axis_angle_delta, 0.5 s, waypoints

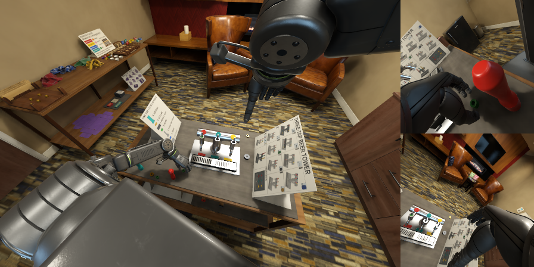R 408 57 569, 0 0 -100, 100 0 0, 81, tips 13 -10 103, 18 89 104, 3 90 105, -11 90 102, -24 88 86. L 368 295 33, 0 -1 -100, -12 99 -1, 37, tips 12 -15 105, 20 -63 105, 5 -64 105, -8 -34 56, -18 -33 50. Base. Camera 120 40 774, 56 32 -77, 49 -87 0

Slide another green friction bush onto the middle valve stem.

right position: 0.0 0.0 0.0; rotation: 0.96 0.28 0.09 0.1
left position: 0.0 0.0 -1.1; rotation: 0.87 -0.50 -0.03 0.2; gripper: 3.5; thumb: 0.0 -0.2 0.0; index: 0.0 0.1 0.0; middle: 0.0 0.1 0.0; little: 0.0 0.0 0.0
base: 0.0 0.0 0.0
